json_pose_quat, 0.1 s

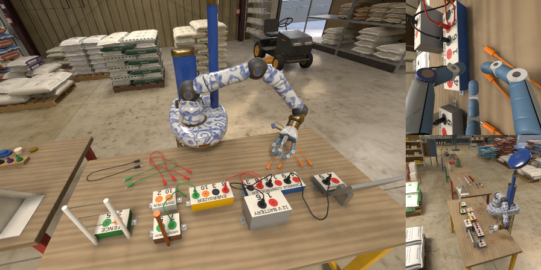R 340 398 77, 54 -59 -60, -40 44 -80, 29, tips 0 -22 147, 19 11 147, -19 11 147. Base. Camera 949 -46 714, -80 9 -60, 15 99 -6
{"arm": {"position": [0.340, 0.398, 0.077], "rotation": [0.163, -0.325, 0.832, -0.418], "gripper": 0.029, "thumb": [0.000, -0.022, 0.147], "index": [0.019, 0.011, 0.147], "middle": [-0.019, 0.011, 0.147]}, "base": [0.000, 0.000, 0.000]}

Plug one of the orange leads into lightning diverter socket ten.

{"arm": {"position": [0.339, 0.399, 0.075], "rotation": [0.164, -0.326, 0.832, -0.418], "gripper": 0.028, "thumb": [0.000, -0.022, 0.146]}}
